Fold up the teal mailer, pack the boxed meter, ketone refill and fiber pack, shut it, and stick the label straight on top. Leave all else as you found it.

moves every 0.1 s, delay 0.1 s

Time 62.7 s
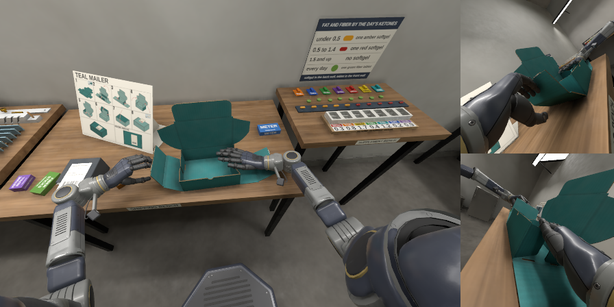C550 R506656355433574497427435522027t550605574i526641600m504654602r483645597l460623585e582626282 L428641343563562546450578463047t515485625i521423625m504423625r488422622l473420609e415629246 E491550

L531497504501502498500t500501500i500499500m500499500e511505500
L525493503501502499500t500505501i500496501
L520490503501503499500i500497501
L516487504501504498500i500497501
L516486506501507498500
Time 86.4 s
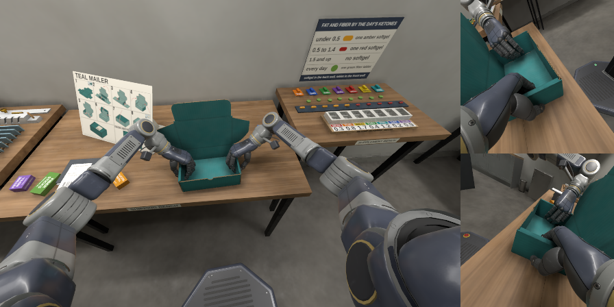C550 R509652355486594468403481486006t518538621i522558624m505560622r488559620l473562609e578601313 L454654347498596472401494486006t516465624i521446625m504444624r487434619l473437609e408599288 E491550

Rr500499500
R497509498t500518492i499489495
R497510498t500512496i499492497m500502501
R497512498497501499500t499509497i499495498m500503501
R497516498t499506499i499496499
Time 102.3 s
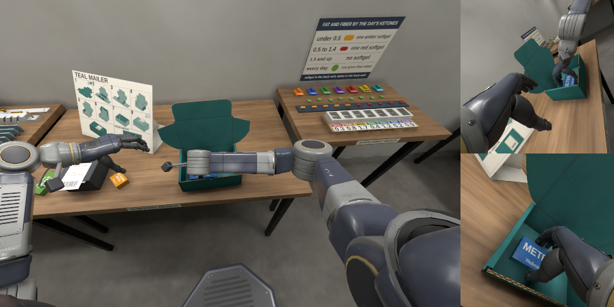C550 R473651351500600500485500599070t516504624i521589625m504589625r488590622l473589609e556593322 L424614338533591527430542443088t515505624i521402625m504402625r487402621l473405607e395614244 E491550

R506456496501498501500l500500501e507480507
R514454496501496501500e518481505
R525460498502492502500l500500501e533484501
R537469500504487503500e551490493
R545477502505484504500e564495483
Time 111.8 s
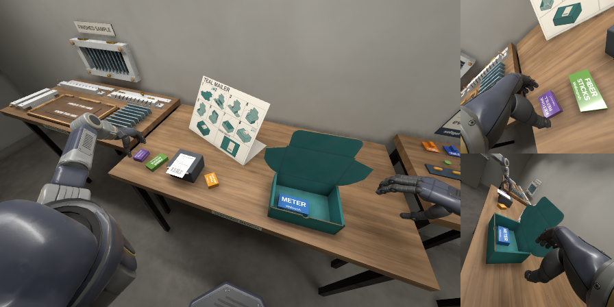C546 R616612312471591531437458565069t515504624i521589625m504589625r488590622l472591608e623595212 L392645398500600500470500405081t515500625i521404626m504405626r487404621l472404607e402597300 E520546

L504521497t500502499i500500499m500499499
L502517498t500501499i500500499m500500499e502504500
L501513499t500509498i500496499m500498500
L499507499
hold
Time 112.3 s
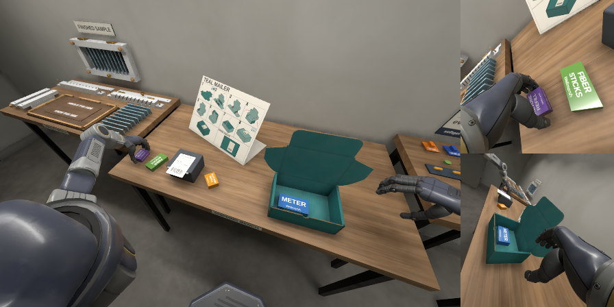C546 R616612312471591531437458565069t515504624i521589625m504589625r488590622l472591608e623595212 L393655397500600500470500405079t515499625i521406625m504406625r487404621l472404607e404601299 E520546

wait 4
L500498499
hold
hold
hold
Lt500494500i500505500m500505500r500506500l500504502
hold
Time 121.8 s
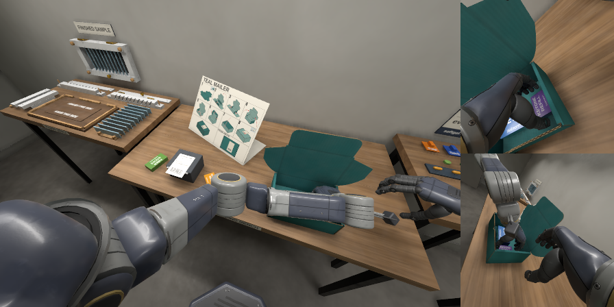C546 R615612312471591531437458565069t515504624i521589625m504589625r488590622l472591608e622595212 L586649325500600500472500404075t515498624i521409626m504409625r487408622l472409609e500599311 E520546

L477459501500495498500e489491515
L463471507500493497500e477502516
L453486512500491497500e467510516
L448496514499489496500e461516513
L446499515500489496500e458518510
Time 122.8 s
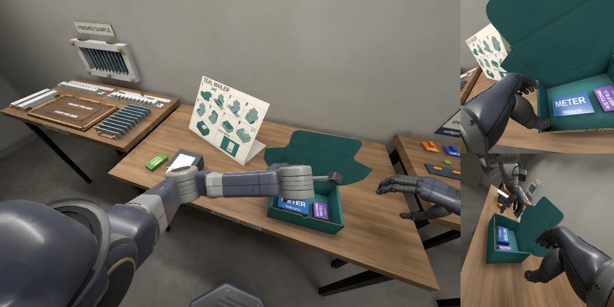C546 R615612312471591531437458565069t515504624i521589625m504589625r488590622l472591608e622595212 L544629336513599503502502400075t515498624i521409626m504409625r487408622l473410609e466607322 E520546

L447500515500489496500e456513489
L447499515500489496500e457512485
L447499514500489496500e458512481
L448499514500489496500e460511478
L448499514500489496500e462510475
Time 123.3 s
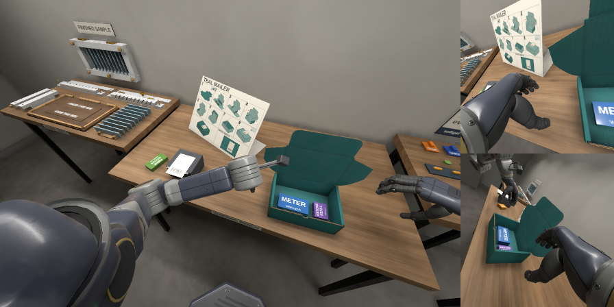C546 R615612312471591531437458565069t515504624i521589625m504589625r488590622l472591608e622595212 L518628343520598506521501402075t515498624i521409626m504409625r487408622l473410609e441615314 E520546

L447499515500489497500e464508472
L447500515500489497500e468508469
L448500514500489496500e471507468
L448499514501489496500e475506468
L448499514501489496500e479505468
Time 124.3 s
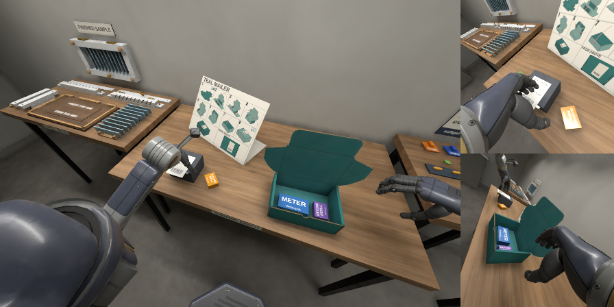C546 R615612312471591531437458565069t515504624i521589625m504589625r488590622l472591608e623595212 L459628361531593517560495421075t515498624i521409626m504409625r487408622l473410609e414622282 E520546

L452505519501493508500e489493496
L454507521501494513500e489490502
L457509523499495515500e489487510
L458511525495493514500e490484519
L461511524492491510500e493482526
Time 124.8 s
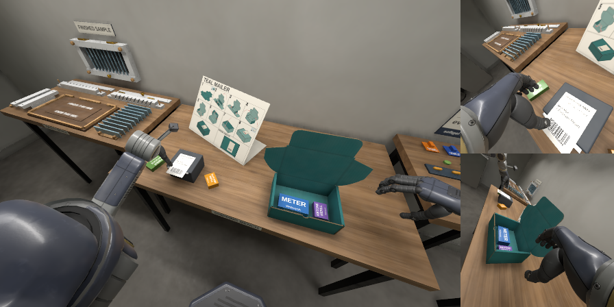C546 R616612312471591531437458565069t515504624i521589625m504589625r488590622l472591608e623595212 L432631372513597521570506429075t515498624i521409626m504409625r487408622l473410609e408617281 E520546

L466511522489490506500e497481530
L472510519489490503500e500482530
L477508515490491502500
L485504509493493501500
L494501503
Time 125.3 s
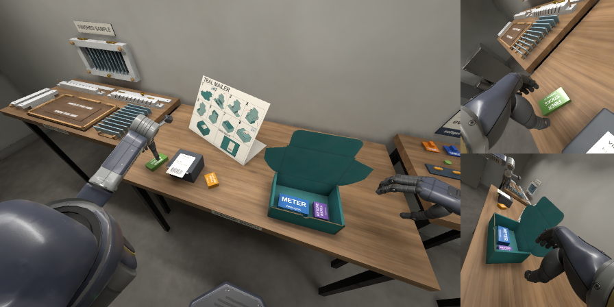C546 R616612312471591531437458565069t515504624i521589625m504589625r488590622l472591608e623595212 L414637383500600502581501441075t515498624i521409626m504409625r487408622l473410609e406607295 E520546

hold
hold
hold
L502507502t500498500r500503500l499499500
L504516506t500493500i500502500m500502500
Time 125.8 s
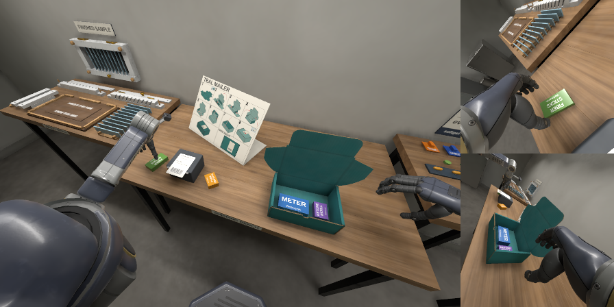C546 R615612312471591531437458565069t515504624i521589625m504589625r488590622l472591608e623595212 L413638384500600500583500444075t515498624i521409626m504409625r487408622l473410609e407606298 E520546

L505522507t500499500i499500500m500501500
L506525507t500495500i500503500m500502500
L504524504t500501500i500502500m500502500e506504501
L502521502t500496500i500501500m500501500
L500516500t500501500i500501500m500501500
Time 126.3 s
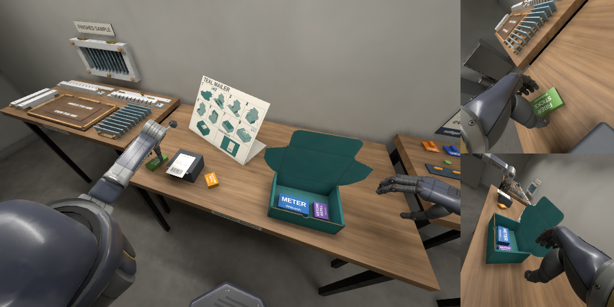C546 R615612312471591531437458565069t515504624i521589625m504589625r488590622l472591608e623595212 L415650388500600500583500444068t515493624i521411626m504410625r487411622l472409609e410609299 E520546

L500512499
L500506499
L499502499500501500500
L499500499
hold
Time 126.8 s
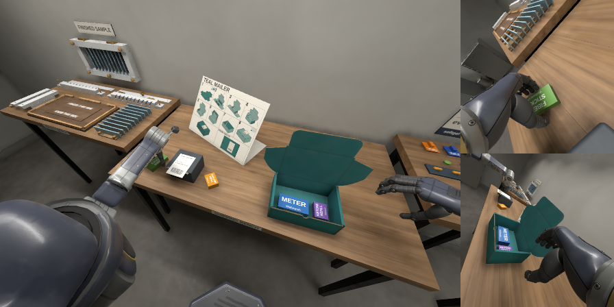C546 R615612312471591531437458565069t515504624i521589625m504589625r488590622l472591608e623595212 L415656388500600500582500443068t515494624i521412626m504411626r487411622l472409609e412611298 E520546

Lt500496500i500503500m500504500r500504500l500504500
L500499499i500504500m500505500r500505500l500505500
Lt500496500i500504500m500505500r500505500l500505500
Lt500496500i500504500m500505500r500505500l500505500
Lt500496500i500504500m500505500r500505500l500506500
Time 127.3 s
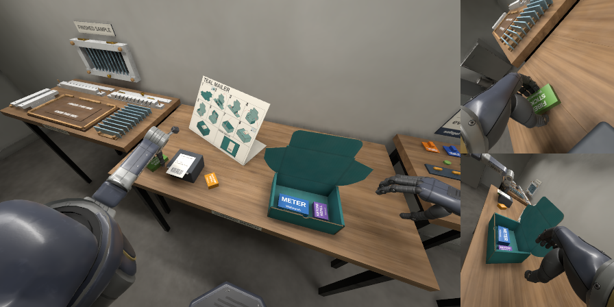C546 R615612312471591531437458565069t515504624i521589625m504589625r488590622l472591608e623595212 L415656388500600500582500443059t515490624i521416626m504416626r487416622l472415609e412611298 E520546

Lt500496500i500505500m500505500r500505500l500506500
Lt500496500i500505500m500505500r500505500l500505500
Lt500496500i500505500m500505500r500505500l500506500
Lt500496500i500505500m500506500r500505500l500506500
Lt499500500i500505500m500506500r500505500l500506500
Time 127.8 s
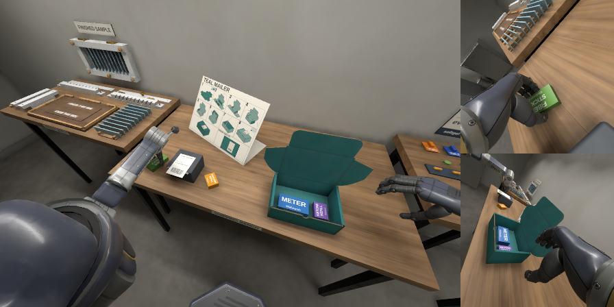C546 R615612312471591531437458565069t515504624i521589625m504589625r488590622l472591608e623595212 L415656388500600500582500443047t515485625i521423626m504424626r487424622l472425609e412611298 E520546

Lt500499500i500501500m500501500r500506500l500502500
Lt500494499i500502499m500500499r500504500
Lt500488498i500503499m500501499r500501500
Lt500485498i500505499m500503499
L500497499t500488498r500502499
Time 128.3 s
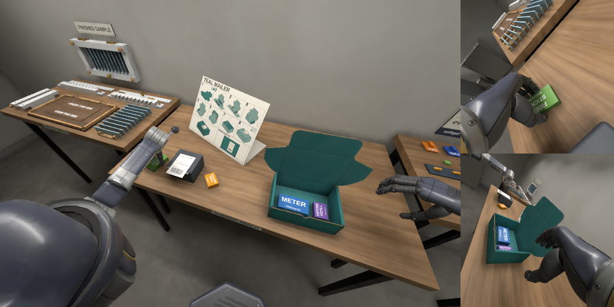C546 R615612312471591531437458565069t515504624i521589625m504589625r488590622l472591608e623595212 L415656388500600500582500443044t516484624i521425625m504425625r487427622l472428609e411611298 E520546

L500488499t499488498i500507499m500504499l500501500
L500476499
L506466495500505500500r501502500
L514460490500511500500e489490499
L523460484500517500500e487491494
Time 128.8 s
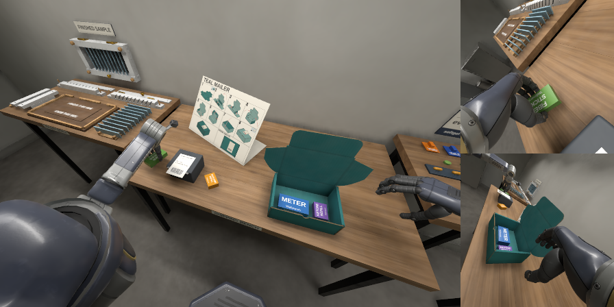C546 R615612312471591531437458565069t515504624i521589625m504589625r488590622l472591608e623595212 L417644387500600500579500439043t516484624i521425625m504426625r487426622l472429609e410609298 E520546

L529463480500523500500e488494491
L533466478500526500500e489495491
L534467477500526500500e491493494
L535467477499526500500e492492497
L536469477499525499500e494491501
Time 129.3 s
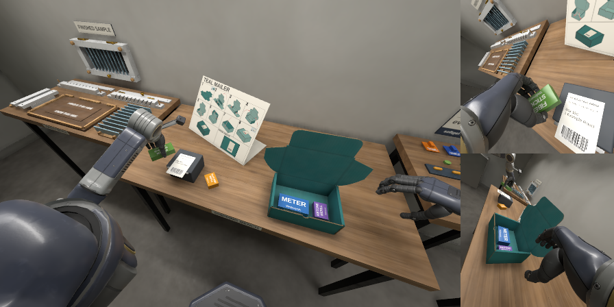C546 R616612312471591531437458565069t515504624i521589625m504589625r488590622l472591608e623595212 L434624376499600500545501411043t516484624i521426625m504426625r488426622l472429609e403605294 E520546

L539476478500522499500e498493506
L543484479500518500500e503496511
L547494481499512500500e510499517
L549502482499508499500e515501519
L550506483500506499500e518503520
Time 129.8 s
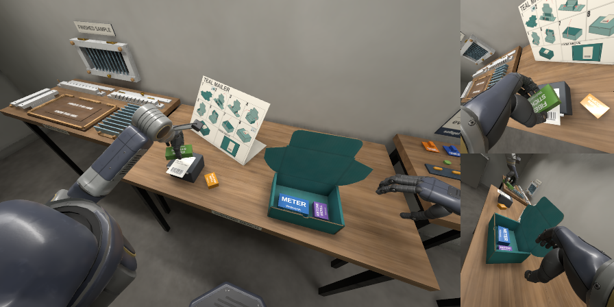C546 R616612312471591531437458565069t515504624i521589625m504589625r488590622l472591608e623595212 L458616365499600500513500401043t516484624i521426625m504426625r488426622l472429609e404602298 E520546

L549506483500506500500e521502523
L548506482500505500500e524502524
L549506482500505499500e527501524
L549506483500506499500e530500524
L548506483500506500500e533500524
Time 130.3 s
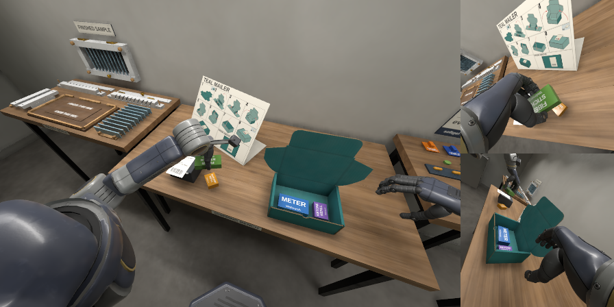C546 R615612312471591531437458565069t515504624i521589625m504589625r488590622l472591608e623595212 L485619356500600500502500400043t516484624i521426625m504426625r488426622l472429609e416603310 E520546

L548506483500506500500e536499522
L548506483500506499500e538498519
L549506483500505499500e540498518
L548506482500505499500e542498515
L548505482500506500500e542497512
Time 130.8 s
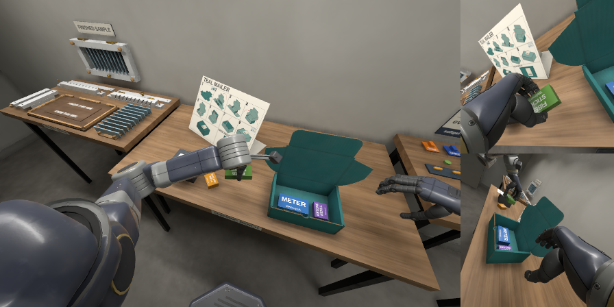C546 R615612312471591531437458565069t515504624i521589625m504589625r488590622l472591608e623595212 L513623347500600500491500400043t516484624i521426625m504426625r488426622l472429609e436602322 E520546

L548505483500506500500e543496509
L548506483500506499500e543496506
L548506483500506499500e543496503
L547505483500506499500e542494501
L545505484500505499500e539494498
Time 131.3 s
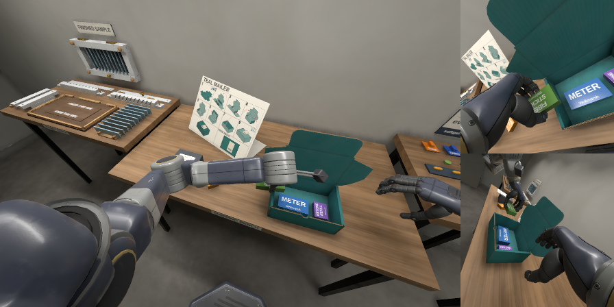C546 R615612312471591531437458565069t515504624i521589625m504589625r488590622l472591608e622595212 L540627338500600500480500402043t516484624i521426625m504426625r488426622l472429609e459600327 E520546

L539505486500504499500e535495496
L534504487500504499500e530495496
L527503489500504500500
L521501492500503499500
L511500496
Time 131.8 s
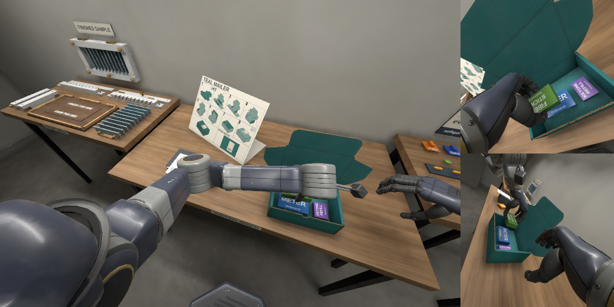C546 R615612312471591531437458565069t515504624i521589625m504589625r488590622l472591608e622595212 L560629331499600500473499404043t516484624i521426625m504426625r488426622l472429609e478597325 E520546

hold
hold
hold
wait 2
L498500499
hold
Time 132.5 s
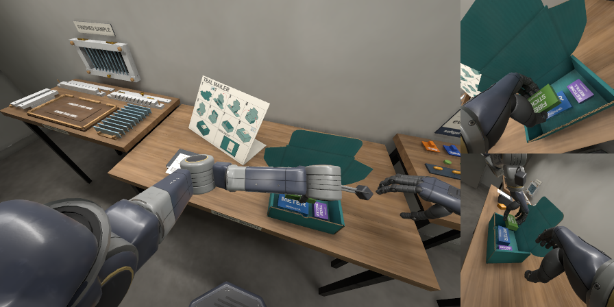C546 R615612312471591531437458565069t515504624i521589625m504589625r488590622l472591608e622594212 L562629330500600500472500404043t516484624i521426625m504426625r488426622l472429609e480597325 E520546

hold
L498499500
Lr500503499
L499501500
L500508501
L500517502501500501500
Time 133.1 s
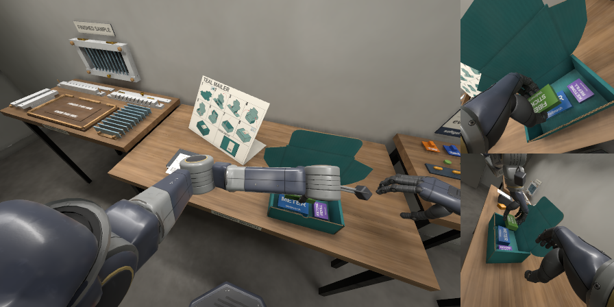C546 R615612312471591531437458565069t515504624i521589625m504589625r488590622l472591608e622595212 L561629330501600500472500404043t516484624i521426625m504426625r488427622l472429609e480597325 E520546

L500524504
L501527504500500500500
L500525503e496507496
L499522501e497505497
L499516500
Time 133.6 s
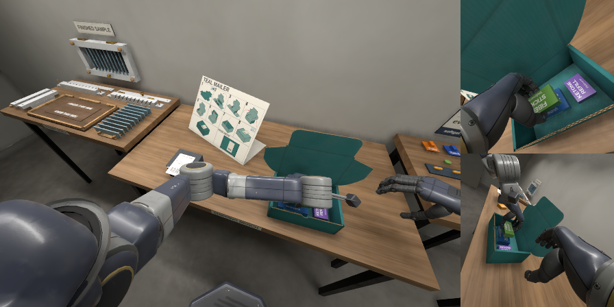C546 R615612312471591531437458565069t515504624i521589625m504589625r488590622l472591608e622595212 L562643332499600500472500404043t516484624i521426625m504426625r487427622l472429609e478602322 E520546

L498512499
L499506499
L499501500
hold
hold
Rt500505500i500499500m500499500r500497500l500497501 Lt500494500i500503500m500502500r500501500
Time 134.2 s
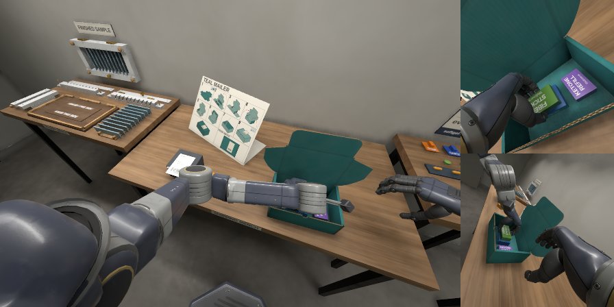C546 R615612312471591531437458565069t515504624i521589625m504589625r488590622l472591608e622595212 L562648333500600500472500404043t516484624i521426625m504426625r487427622l472429609e477604321 E520546

Rt500513500i500495500m500497500 Lt500499500i500500501m500501500r500501500
Rt500505500i500498500m500499500 Lt500501500i500498500m500498500r500498500l500498500
Rt499499500i500498500m500498500 Lt500502500i500497500m500497500r500497500l500497500
Lt500503500i500496500m500496500r500496500l500495500
Lt500507500i500492500m500491500r500489500l500488500
Rt500498500 Li500492500m500491500l500486500
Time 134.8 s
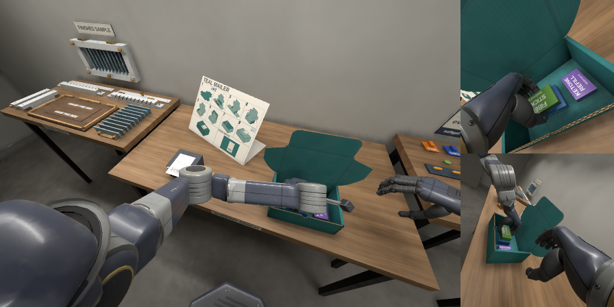C546 R615612312471591531437458565062t515509624i521586625m504586625r488587622l472588609e622595212 L562648333500600500472500404049t516487624i521422626m504423625r487424622l472426609e477604321 E520546

hold
Lt500501500r500497500
Ll501499500
L498494498
L498485497
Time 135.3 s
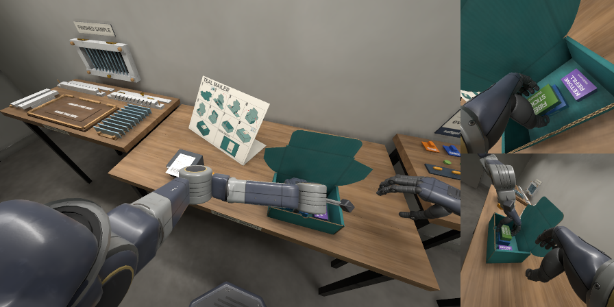C546 R615612312471591531437458565063t515508624i521586625m504586625r488587622l472588609e622595212 L562648333500600500472500404063t515493624i521415626m504414625r487414622l472412609e477604321 E520546

L497474497
L495465495501501499500e502487508
L487464493503505498500e490489510
L473470493507511496500e469497510
L461480494510515494500e449505508
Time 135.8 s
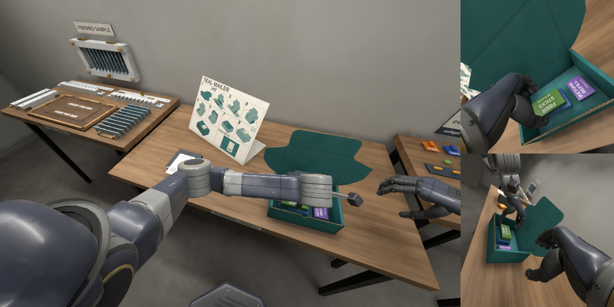C546 R615612312471591531437458565063t515508624i521586625m504586625r488587622l472588609e622595212 L559634331501600502469503405063t515492624i521415626m504414625r487414622l473412609e476600324 E520546

L455490494511518492500e435510501
L455495494511519492500e427509494
L458497494511518493500e425504488
L461497495511516493500e428498481
L465498496509514494500
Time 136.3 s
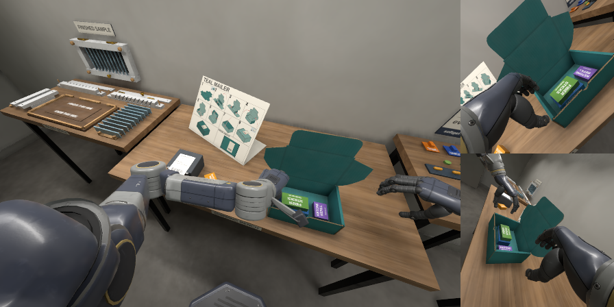C546 R615612312471591531437458565063t515508624i521586625m504586625r488587622l472588609e623595212 L538628328519596520443527423063t515492624i521415626m504414625r487414622l473412609e441603323 E520546

L471498497507512495500
L476499497506510496500
L483499498504506498500
L492500499501503499500
hold
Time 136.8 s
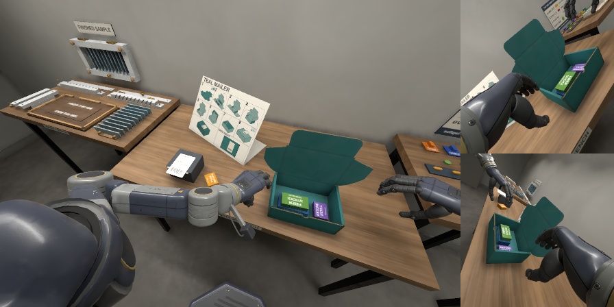C546 R615612312471591531437458565063t515508624i521586625m504586625r488587622l472588609e623595212 L525627327531591527432542440063t515492624i521415626m504414625r487414622l473412609e413599311 E520546

hold
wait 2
L499499499
R498498499
hold
hold
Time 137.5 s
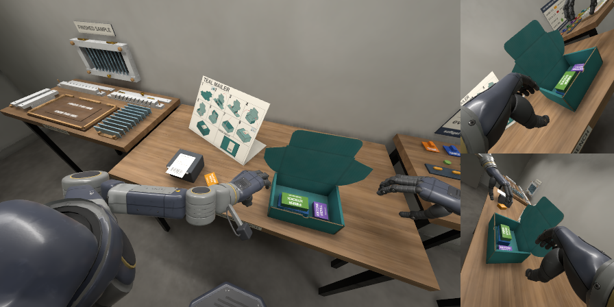C546 R615612312471591531437458565063t515508624i521586625m504586625r488587622l472588609e623595212 L524627327532591527431542441063t515492624i521415626m504414625r487414622l473412609e412598311 E520546

hold
B500497501
B498487503
B497473505
B496460507
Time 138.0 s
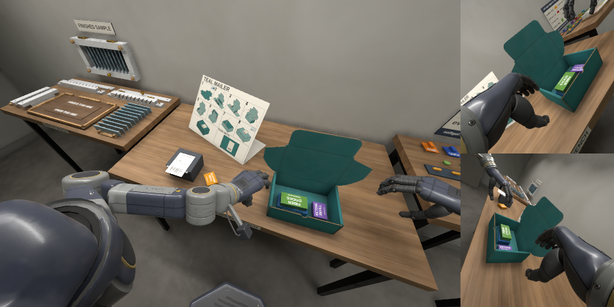C546 R616611312471591530437458566063t515508624i521586625m504586625r488587622l472588609e624594211 L525627327532591527431542441063t515492624i521415626m504414625r487414622l473412609e413598310 E520546

B495450509
B493445510
R500500499 B493445511
B494449510
B496457509
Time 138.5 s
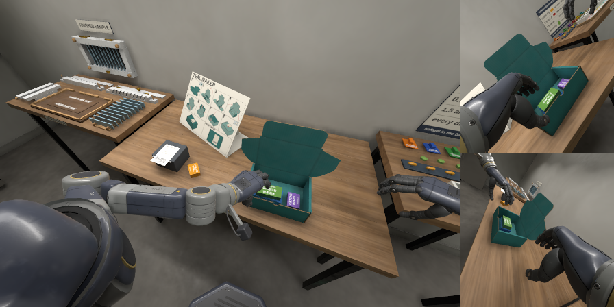C546 R615612312471591531437458565063t515508624i521586625m504586625r488587622l472588609e619595213 L524627327532591527431542441063t515492624i521415626m504414625r487414622l473412609e408598313 E520546

B497467507
B498480504
hold
hold
hold
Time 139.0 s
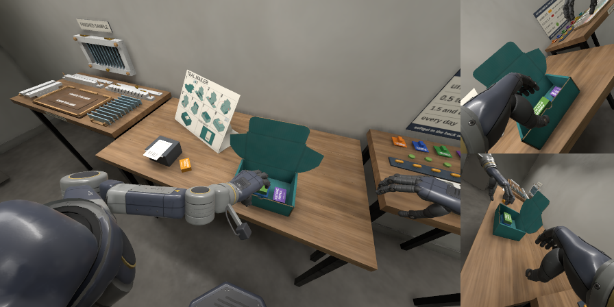C546 R614612312471591531437458565063t515508624i521586625m504586625r488587622l472588609e621595213 L523627327532591527431542441063t515492624i521415626m504414625r487414622l473412609e410598311 E520546

hold
hold
hold
hold
hold
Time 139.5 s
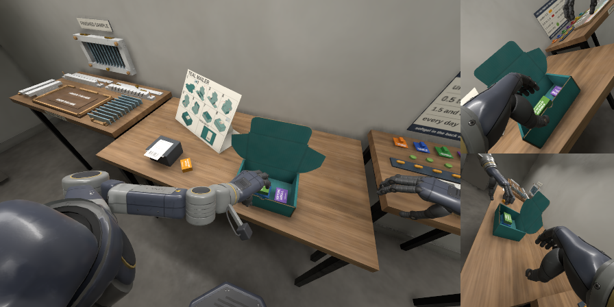C546 R615612312471591531437458565063t515508624i521586625m504586625r488587622l472588609e622595212 L524627327532591527431542441063t515492624i521415626m504414625r487414622l473412609e411598311 E520546

hold
R494499505502495498500 L491499504500501505500
R490499512504490496500 L483499509500503512500
R485500518506486495500 L476498514500505517500
R481500522508482494500 L470498518500506521500
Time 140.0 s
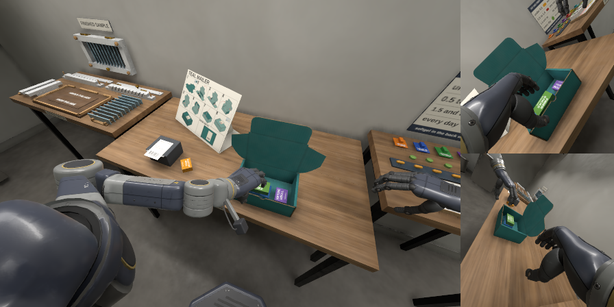C546 R612612316471590532430458557063t515508624i521586625m504586625r488587622l472588609e623594216 L519627330522594526424533444063t516492624i521415626m504414625r487414622l473412609e410591314 E520546

R479500524508480493500e505493537 L467498519501506524500e499427514
R478501525509479492500e504490540 L465498519501506525500
R478502526509478492500e500491541 L464498520500507525500
R478502526509478492500e498490544 L464497521499508524500e502461497
R478502526509479492500e495489544 L465496522496510523500e495489494
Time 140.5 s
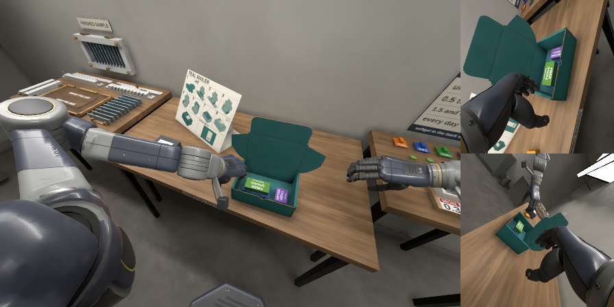C546 R601613330470589535409463517063t515508624i521586625m504586625r488587622l472588609e625591236 L499626341481594527411495455063t515492624i521415626m504414625r487414622l473412609e410554319 E520546

R478502526509479492500e492488544 L465495523493513521500e493502494
R478501526509479492500e489486544 L466494523491516518500e495498496
R480501524509480493500e486486542 L468493522489518516500e499499499
R483502521508482494500e485487537 L473492521488520514500e502502503
R485502518507485494500 L478491520488521510500e505503505
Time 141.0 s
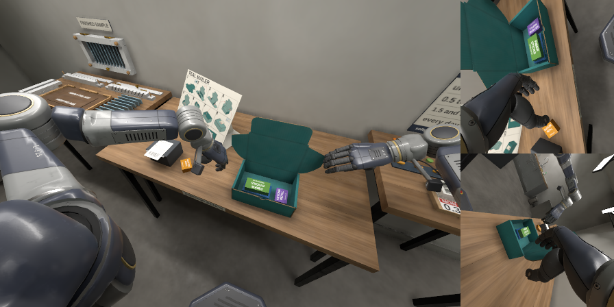C546 R590614344468587537406476475063t515508624i521586625m504586625r488587622l472588609e620584259 L480623353456587522410458484063t515492624i521415626m504414625r487414622l473412609e407550316 E520546

R488501514505488495500 L487489518489522503500
R490500510504491496500 L495488516489523497500
R494500505503494498500 L500488514489523494500
L504488514490523493500
L507489514491523491500
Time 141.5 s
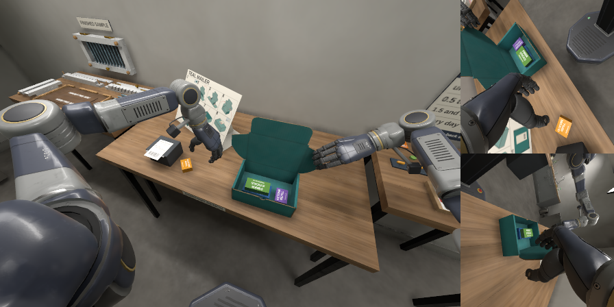C546 R585615350467586538411485456063t515508624i521586625m504586625r488587622l472588609e614580271 L476617363466592520413461531063t515492624i521415626m504414625r487414622l473412609e410556319 E520546

L510491514493522488500e516511512
L514495513496520485500
L517498513499518483500
L519500512500518481500
L520501512500517481500
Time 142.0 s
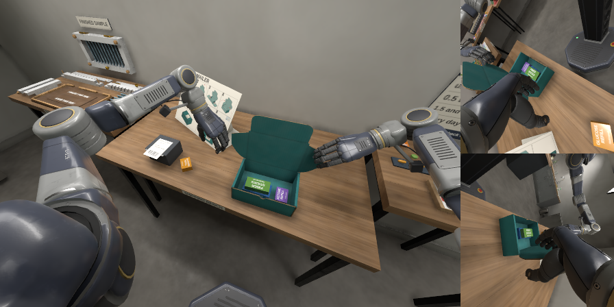C546 R585613350467586538411485457063t515508624i521586625m504586625r488587622l472588609e614579271 L485612371500598519426488566063t515492624i521415626m504414625r487414622l473412609e416562324 E520546

L520502512500516481500
L520502512501516481500e525514511
L518502511501514483500
L516502509501512486500
L513501506500510489500
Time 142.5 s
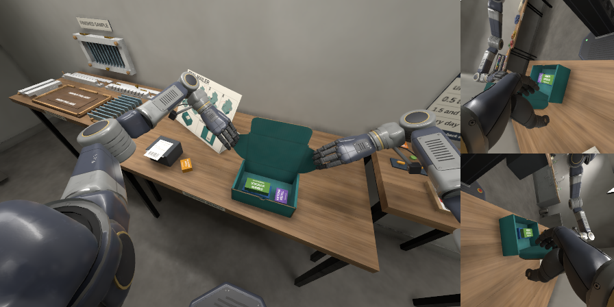C546 R585615350467586538411485457063t515508624i521586625m504586625r488587622l472588609e614580271 L497615378539591513448510585063t515492624i521415626m504414625r487414622l473412609e428573330 E520546

L510500505500508491500
L505500502501504495500
hold
L499499499500500500500
hold
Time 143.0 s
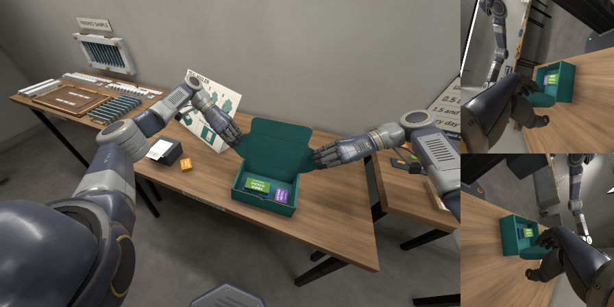C546 R585615350467586538411485457063t515508624i521586625m504586625r488587622l472588609e614580271 L501615380550586509457515589063t515492624i521415626m504414625r487414622l473412609e436575332 E520546

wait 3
L500499498
R500500498
L500499498
hold
R500499499
hold
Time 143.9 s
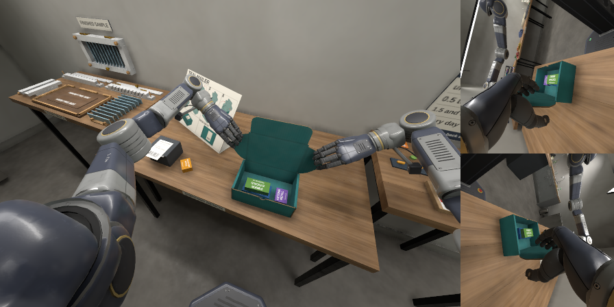C546 R585615350467586538411485457063t515508624i521586625m504586625r488587622l472588609e614580271 L501615380550586509458515589063t515492624i521415626m504414625r487414622l473412609e436575332 E520546

R493499501 L506499496
R480499505 L516499492501500500500
R474499507499502501500 L522499490500498500500
R477498506498506502500 L520498490497495499500e501503500
R482497503497510504500 L515497490494490499500
